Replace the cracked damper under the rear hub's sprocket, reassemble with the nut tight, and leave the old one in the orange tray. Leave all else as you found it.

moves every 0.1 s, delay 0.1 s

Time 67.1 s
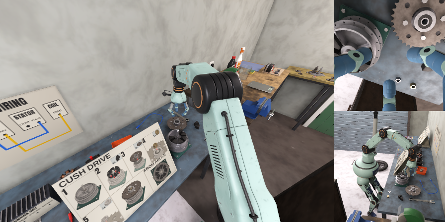C538 R518625405501600492576504564050t500467646i528517647m471516646e529543326

R549500520504484501500
R548500520503484501500
R548504520503485500500
R544510519503486500500
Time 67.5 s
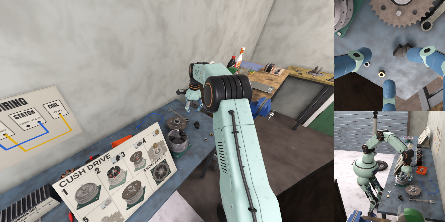C538 R540626415500600497558502581050t500467646i528517647m471516646e539547331

R533524514503489500500
R522537509502493500500
R510544505501497500500
R503544502
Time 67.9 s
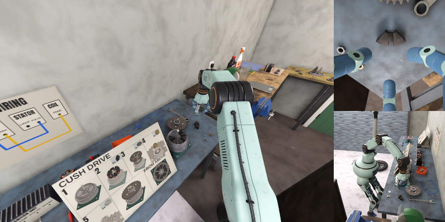C538 R551641419500600499548501587050t500467646i528517647m471517646e544554336

R500534500
R499523499
R499511500
hold
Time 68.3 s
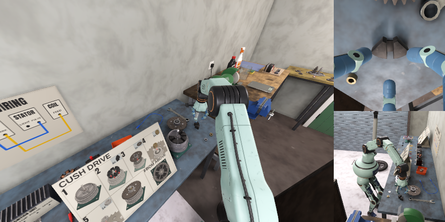C538 R551652419500600500549500587050t500467646i528517647m471517646e544558338

R500500500
hold
R500501500
R500510501500499500500
R500519501500498500500
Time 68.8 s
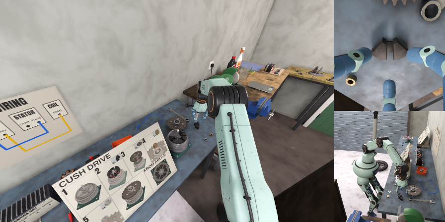C538 R551653419500600500548500588050t500467646i528517647m471517646e544559338

R500524501
R500525501
R500520500
R500512500t500505500i496497500m504498500
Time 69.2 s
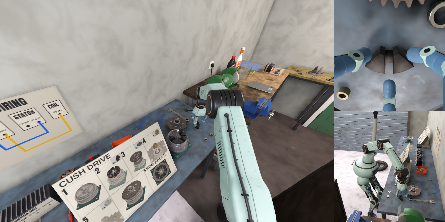C538 R551663419500600500547500588050t500467646i528517647m471517646e544564341

R500506499
R500503500t500505500i496497500m504498500
Rt500504500i496498500m504498500
Rt500502499i497499499m502498499
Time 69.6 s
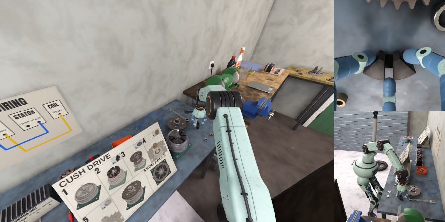C538 R551665419500600500547500588039t500473646i524514647m476514646e544564341

Rt500503499i495498499m504497499
Rt500503499m504497499
R500499500500499500500i497498499m504498499
R500493500
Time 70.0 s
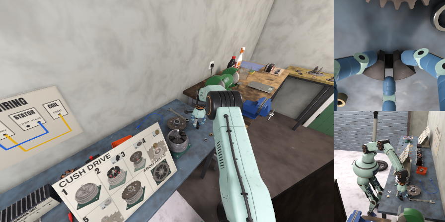C538 R551665419500600500546500589035t500474646i522513646m477513646e544564341

R500484500500497500500
R500474499500488500500
R500466499500479500500
R500457500500472499500
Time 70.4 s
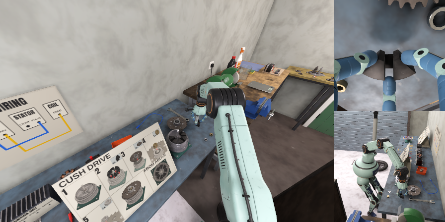C538 R551655419500600500530500595035t500474646i522512646m477513646e544559338

R499452500500468499500
R498451498500466500500
R496451496500464500500
R489455490499461500500
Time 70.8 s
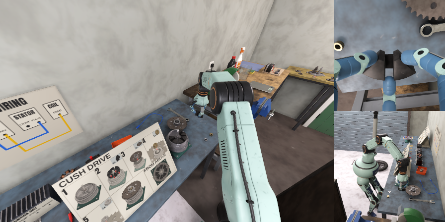C538 R550633419500600501478499598035t500474646i522512646m477513646e543551333

R480462482499457499500
R470474475500457499500
R464486469500460500500
R463495467499464500500
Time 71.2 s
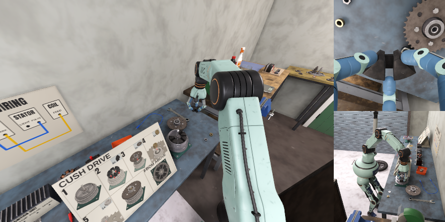C538 R538621408500600501425500566035t500474646i522512646m477513646e537538323

R462498467499466500500
R462500468499467500500
R462500467500467500500
R462500467500467500500
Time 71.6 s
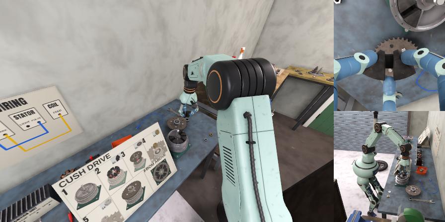C538 R521621393500600501402500519035t500474646i522512646m477513646e531529311

R464500469499469500500
R471505476499475500500
R480512483499482500500
R489523490499490500500
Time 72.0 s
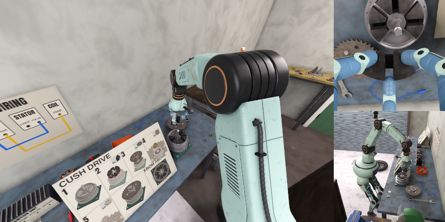C538 R508623383501600500402501480035t500474646i522512646m477513646e527525304

R496532497
R499528500500500501500
R500520500
R501510500
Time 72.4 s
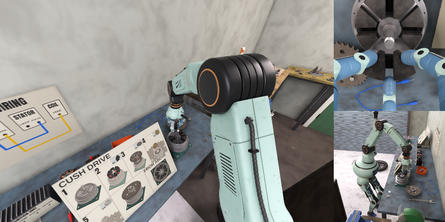C538 R507635381500600500403500477035t500474646i522512646m477513646e526528308

hold
hold
hold
R500505500503500502500
R500510500505500505500
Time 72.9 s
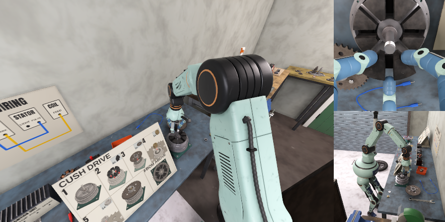C538 R507635382500600500403500478035t500474646i522512646m477513646e526528308

R500511499505500505500
R501510499504500504500
R501509499502500503500
R501507500
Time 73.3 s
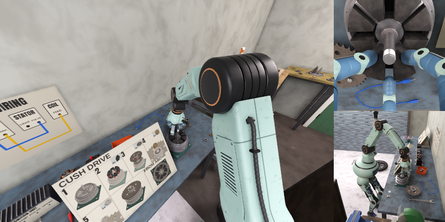C538 R507641382493599507403494477035t500474646i522512646m477513646e527527308

R501504499
R502502498
R501501499499500498500
R499501501496500496500
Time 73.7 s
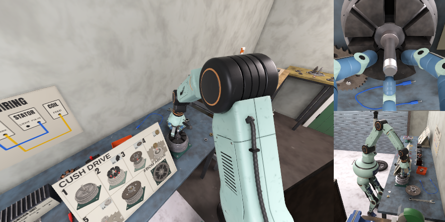C538 R507642381492599507403494477035t500474646i522513646m477513646e527528308

R498502502494500495500
R498503503495500495500
R498501501497500497500
R499500500
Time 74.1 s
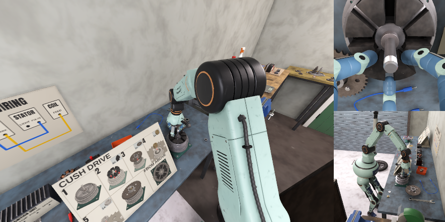C538 R507643382499600500403499478035t500475646i522513646m477513646e525531312

hold
hold
Rt500501500i498499499m503498499
Ri499500500m501499500
Rt500499500i501501500m499501500
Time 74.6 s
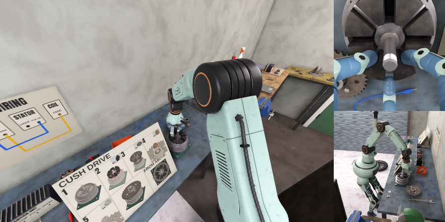C538 R507643382500600499403499478036t500474646i522513646m477513646e525531312

Rt500497500i503502500m497502500
hold
hold
R500499500t500499500i502501500
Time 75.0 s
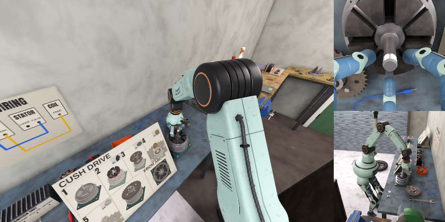C538 R507643382500600499403499478041t500471646i525514646m475515646e525531312

R500494500t500499500
R499489501501500499500t500499500
R494490506t500499500
R490495510
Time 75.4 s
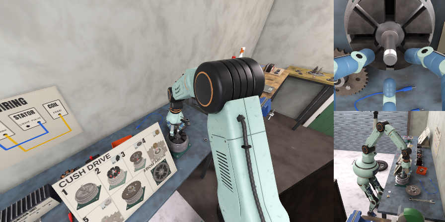C538 R506640382500600500403500477044t500470646i526515646m474515646e524530311

R491503510
R494509507
R497510503
R499510501
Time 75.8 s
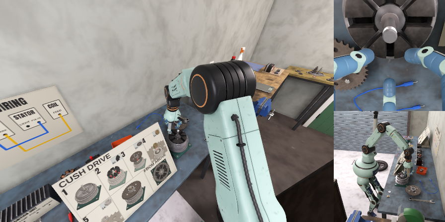C538 R503642386501600500403501477044t500470646i526515646m474515646e523533314

R500506500
hold
Ri501500501
hold
R500500500
R500493500i501501501
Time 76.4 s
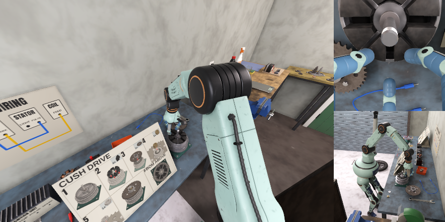C538 R503643386500600500403500477044t500470646i526515646m474515646e523534315

R500483500500501500500t500493500i507504501m494503500
R500470500500502500500
R500463501500504500500i504503500m495503500
R502465505500504500500
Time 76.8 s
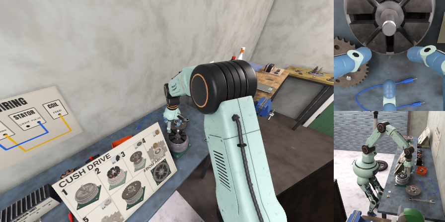C538 R503634386500600500402500480055t500464646i531518647m469518647e524530310

R505473513500504500500
R510486528500504500500
R514496541500504500500
R516502547500505500500
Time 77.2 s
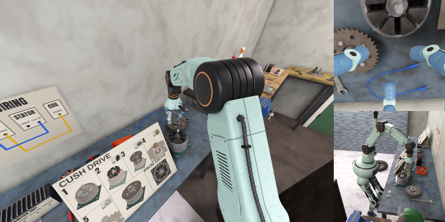C538 R506624395500600500401500486057t500463646i532519647m468519647e525534316

R518505550500505500500
R516516545500506500500
R514529539501507500500
R509539526501506500500
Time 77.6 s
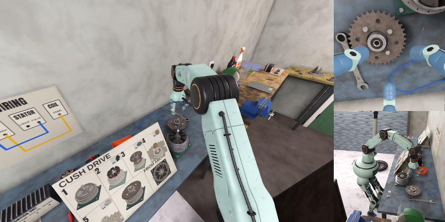C538 R513629415500600499400500495058t500463646i532519647m468519647e527552333

R504543513501505500500
R501534505501504500500
R501524501
R500512500
